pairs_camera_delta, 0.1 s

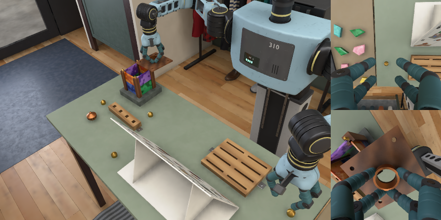R -54 -235 1302, 9 73 67, 99 -16 4, 32, tips 19 -23 131, 19 25 131, -19 8 128, -19 -7 128. L 301 204 691, 10 73 67, -67 -45 59, 34, tips 19 25 131, 19 -25 131, -19 -25 131, -19 25 131. Base. Camera 895, -10 -73 -67

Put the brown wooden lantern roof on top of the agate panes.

R: position x=-26 y=+4 z=+0 rotation rx=+0.9 ry=-1.2 rz=-1.1 grip=-15 thumb thumb_x=+0 thumb_y=+16 thumb_z=-6 index index_x=+0 index_y=-26 index_z=-10 middle middle_x=+0 middle_y=-5 middle_z=-2 ring ring_x=+0 ring_y=+3 ring_z=-1 | L: position x=+0 y=+0 z=+0 thumb thumb_x=+0 thumb_y=+0 thumb_z=+0 index index_x=+0 index_y=+0 index_z=+0 middle middle_x=+0 middle_y=+0 middle_z=+0 ring ring_x=+0 ring_y=+1 ring_z=+0 | base forward=+0 left=+0 turn_left=+0.0
